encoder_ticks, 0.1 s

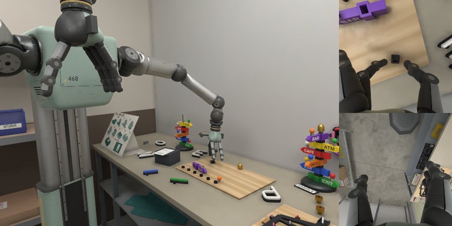R joints -37 142 61 119 -77 38 74, 444 -195 486, 0 0 -100, 0 100 0, 126, tips 0 -75 145, 23 74 147, 0 74 147, -23 74 147. L joints 34 84 -76 67 -56 14 30, 271 680 59, -10 -10 -99, -72 70 0, 36, tips 0 28 145, 23 -102 129, 0 -26 146, -23 -102 129. Torso joints 938. Base. Camera 880 -448 485, -63 77 -13, 78 63 -4
1623,3660,2739,3399,1177,2476,2893,126,0,-75,145,23,74,147,0,74,147,-23,74,147,2437,3004,1184,2811,1407,2211,2395,36,0,28,145,23,-102,129,0,-26,146,-23,-102,129,938,0,0,2048

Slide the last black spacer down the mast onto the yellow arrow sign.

1622,3660,2738,3398,1177,2476,2893,126,0,-75,145,23,74,147,0,74,147,-23,74,147,2435,2997,1183,2805,1412,2210,2396,37,0,29,145,23,-102,129,0,-26,147,-23,-102,129,938,0,0,2048
